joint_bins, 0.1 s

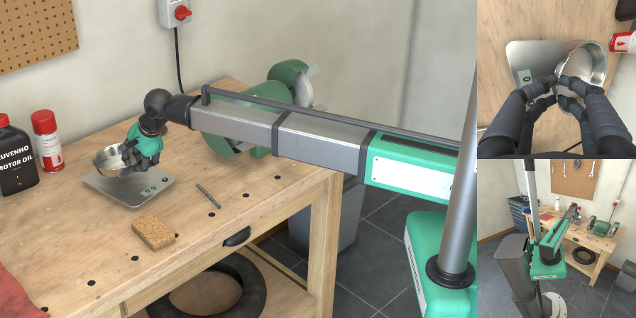R joints -66 176 190 -6 -63 14, 460 864 972, 27 37 -89, 52 72 46, 0, tips 19 -5 145, 18 8 146, -18 6 146, -18 -6 145. Torso joints 861. Camera -957 498 1944, 83 6 -56, 5 -100 -2

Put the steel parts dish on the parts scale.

128 128 128 128 128 128 0 128 128 128 128 128 128 128 128 128 128 128 128 120
